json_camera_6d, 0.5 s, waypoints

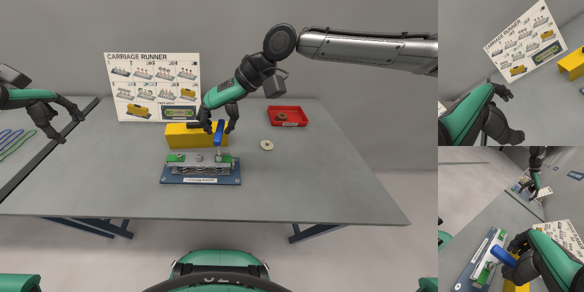R -1 -45 394, -1 64 76, -100 -7 5, 32, tips 16 24 124, 21 70 125, 4 73 125, -12 75 122, -27 77 109. L -408 -51 398, 1 65 76, 14 75 -64, 72, tips 15 -3 124, 24 -90 125, 6 -90 125, -10 -40 66, -22 -39 59. Base. Camera 1286, 0 -65 -76
{"right": {"position": [-0.001, -0.045, 0.394], "rotation": [-0.081, 0.762, -0.643, -0.997, -0.066, 0.047], "gripper": 0.032, "thumb": [0.016, 0.024, 0.124], "index": [0.021, 0.070, 0.125], "middle": [0.004, 0.073, 0.125], "ring": [-0.012, 0.075, 0.122], "little": [-0.027, 0.077, 0.109]}, "left": {"position": [-0.408, -0.051, 0.398], "rotation": [0.990, -0.109, 0.084, 0.137, 0.752, -0.644], "gripper": 0.072, "thumb": [0.015, -0.003, 0.124], "index": [0.024, -0.090, 0.125], "middle": [0.006, -0.090, 0.125], "ring": [-0.010, -0.040, 0.066], "little": [-0.022, -0.039, 0.059]}, "base": [0.000, 0.000, 0.000]}

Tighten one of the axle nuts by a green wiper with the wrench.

{"right": {"position": [-0.001, -0.044, 0.394], "rotation": [-0.080, 0.763, -0.641, -0.997, -0.066, 0.046], "gripper": 0.040, "thumb": [0.016, 0.020, 0.125], "index": [0.021, 0.074, 0.125], "middle": [0.004, 0.075, 0.125], "ring": [-0.012, 0.074, 0.122], "little": [-0.028, 0.077, 0.109]}, "left": {"position": [-0.408, -0.050, 0.398], "rotation": [0.990, -0.109, 0.084, 0.137, 0.753, -0.644], "gripper": 0.072, "thumb": [0.015, -0.003, 0.124], "index": [0.024, -0.090, 0.125], "middle": [0.006, -0.090, 0.125], "ring": [-0.010, -0.040, 0.066], "little": [-0.021, -0.039, 0.059]}, "base": [0.000, 0.000, 0.000]}
